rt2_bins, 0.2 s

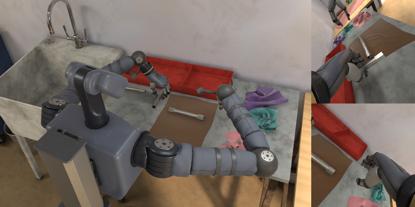R 579 -250 132, 16 5 -99, 95 25 17, 45, tips 15 17 124, 21 77 126, 4 77 125, -13 77 121, -28 79 110. L 561 64 65, 0 1 -100, -10 100 1, 18, tips 16 -32 123, 21 -65 124, 4 -65 125, -13 -64 122, -27 -63 110. Base. Camera -472 -558 1141, 62 39 -68, 48 -87 -6

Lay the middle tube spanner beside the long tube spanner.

0 128 128 128 128 128 128 135 128 128 128 128 128 128 128 128 128 128 128 128 128 128 128 131 121 131 130 128 142 247 128 128 128 128 128 128 128 128 128 128 128 128 128 128 128 128 128 128
